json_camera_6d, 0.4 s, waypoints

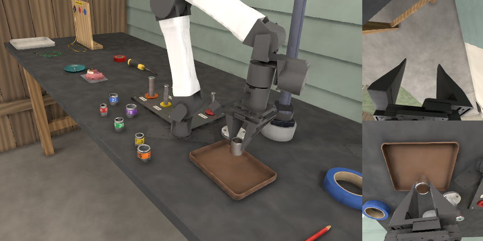R 137 56 639, -6 87 48, -72 -38 59, 31. L 573 169 424, -6 85 52, 100 6 3, 75. Camera 424, 6 -87 -49
{"right": {"position": [0.137, 0.056, 0.639], "rotation": [-0.696, 0.306, -0.650, -0.715, -0.377, 0.588], "gripper": 0.031}, "left": {"position": [0.573, 0.169, 0.424], "rotation": [0.003, -0.519, 0.855, 0.998, 0.056, 0.030], "gripper": 0.075}}

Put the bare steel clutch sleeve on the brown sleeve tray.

{"right": {"position": [0.131, 0.092, 0.643], "rotation": [-0.751, 0.275, -0.601, -0.658, -0.400, 0.638], "gripper": 0.028}, "left": {"position": [0.573, 0.169, 0.424], "rotation": [0.003, -0.519, 0.855, 0.998, 0.056, 0.030], "gripper": 0.075}}
